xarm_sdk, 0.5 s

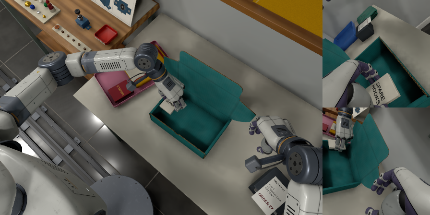R 500 -370 1097, 0 0 -100, 77 64 0, 35, tips 15 22 124, 24 71 126, 6 71 125, -10 40 66, -21 39 60. L 533 -60 918, 5 -1 -100, 12 99 0, 49, tips 15 -14 124, 24 -78 125, 6 -78 125, -10 -42 56, -22 -42 51. Base. Camera 224 -277 1760, 29 26 -92, 56 -83 -6
right.set_servo_cartesian([500.4, -369.7, 1096.9, 179.9, 0.0, 129.9])
right.set_gripper_position(307)
right.move_thumb(15.3, 21.5, 124.0)
right.move_index(23.7, 71.0, 125.8)
right.move_middle(6.2, 71.3, 125.3)
right.move_ring(-9.7, 40.4, 66.2)
right.move_little(-21.4, 38.7, 59.5)
left.set_servo_cartesian([533.4, -59.5, 918.2, -179.7, 2.7, 173.0])
left.set_gripper_position(438)
left.move_thumb(15.5, -13.8, 124.3)
left.move_index(23.8, -78.2, 125.2)
left.move_middle(6.3, -78.1, 125.4)
left.move_ring(-9.9, -42.2, 56.1)
left.move_little(-21.6, -41.6, 51.3)
base.move(0.0, 0.0, 0.0)

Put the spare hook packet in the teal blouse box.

right.set_servo_cartesian([500.3, -369.4, 1097.5, 179.8, 0.0, 129.9])
right.set_gripper_position(308)
right.move_thumb(15.2, 21.0, 123.9)
right.move_middle(6.1, 71.3, 125.3)
right.move_ring(-9.7, 39.7, 65.6)
right.move_little(-20.7, 39.2, 59.7)
left.set_servo_cartesian([532.3, -93.9, 834.3, -179.8, 3.7, 175.1])
left.set_gripper_position(307)
left.move_thumb(16.2, -28.3, 122.3)
left.move_index(23.5, -70.8, 124.3)
left.move_middle(6.1, -70.7, 123.2)
left.move_ring(-10.4, -41.7, 56.5)
left.move_little(-21.0, -40.7, 52.1)
